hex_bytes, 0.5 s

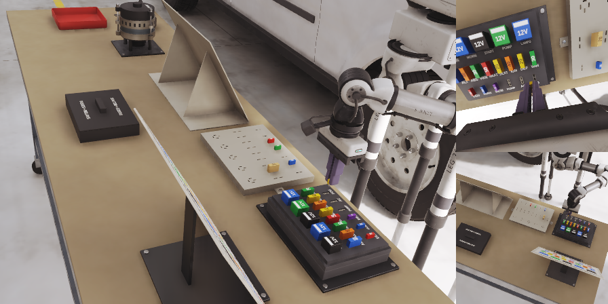R 294 609 915, 0 100 1, -42 -1 91, 4. Base. Camera 687, 5 52 85, 100 -9 0

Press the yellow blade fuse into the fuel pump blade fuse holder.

81556D8F5800800800FF0800800800
